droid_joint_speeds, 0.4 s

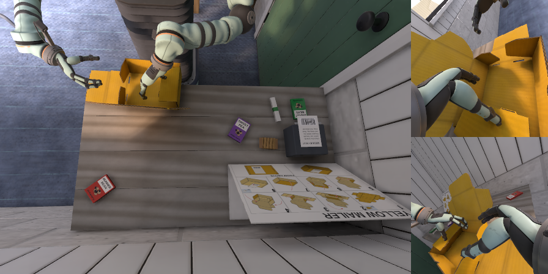R joints 14 39 -8 106 114 -55 37, 465 -159 885, -15 95 -26, 99 14 -4, 70, tips 13 -2 104, 18 80 105, 4 81 105. L joints 49 26 -39 103 68 -93 40, 492 16 833, -3 4 -100, -68 73 5, 81, tips 15 10 104, 18 -88 105, 4 -90 105. Torso joints 213. Base. Camera 814 144 1500, -20 7 -98, 1 100 7

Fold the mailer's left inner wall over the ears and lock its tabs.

[0.21, 0.07, -0.29, 0.07, -0.57, 0.35, 1.12, 0.12, 0.000, 0.000, 0.000, 0.000, 0.000, 0.000, 0.000, 0.000, 0.000, 0.03, 0.02, -0.01, -0.06, 0.22, 0.11, -0.42, 0.12, -0.005, 0.001, -0.002, 0.000, 0.000, 0.000, 0.000, 0.000, 0.000, 0.001, 0.000, 0.000, 0.000]
